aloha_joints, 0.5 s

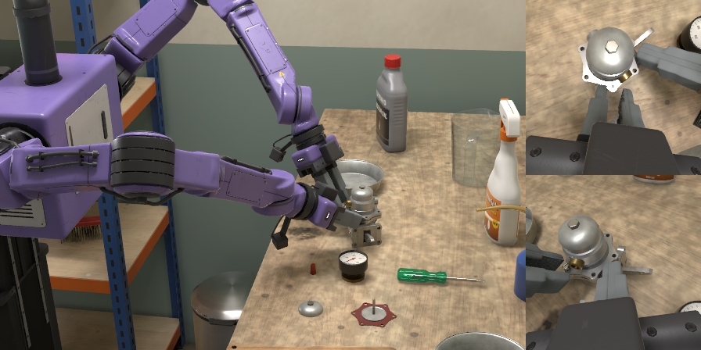R joints 106 16 54 93 19 25 -93, 614 72 64, 63 57 -53, 67 -74 1, 0. L joints 138 20 25 107 -60 -22 37, 577 132 74, 45 -23 -87, -46 -89 0, 17. Torso joints 764. Camera 789 -1416 878, -21 88 -43, 98 21 -4
[2.409, 0.345, 0.431, 1.863, -1.041, -0.379, 0.646, 0.18, 1.848, 0.284, 0.944, 1.630, 0.329, 0.440, -1.618, 0.00, 0.764]

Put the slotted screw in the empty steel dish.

[2.404, 0.350, 0.434, 1.857, -1.038, -0.384, 0.639, 0.15, 1.844, 0.270, 0.931, 1.614, 0.350, 0.427, -1.620, 0.00, 0.763]
